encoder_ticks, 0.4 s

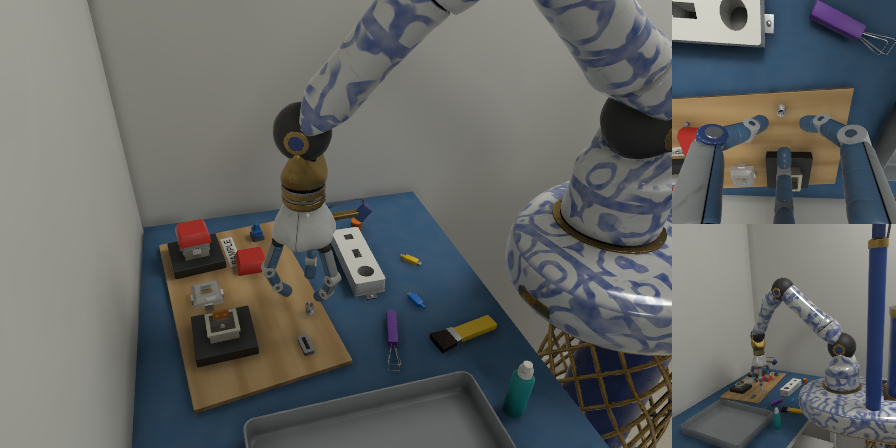R joints 6 41 -18 104 20 38 -88, 496 -159 78, 1 0 -100, 61 79 0, 41, tips 0 -29 147, 24 15 146, -25 15 146. Torso joints 592. Base. Camera 727 391 601, -38 -73 -57, -89 45 1
2115,2515,1838,3234,2277,2477,1044,41,0,-29,147,24,15,146,-25,15,146,592,0,0,2048

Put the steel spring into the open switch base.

2125,2522,1840,3244,2283,2465,1040,42,0,-29,147,24,15,146,-25,14,147,592,0,0,2048
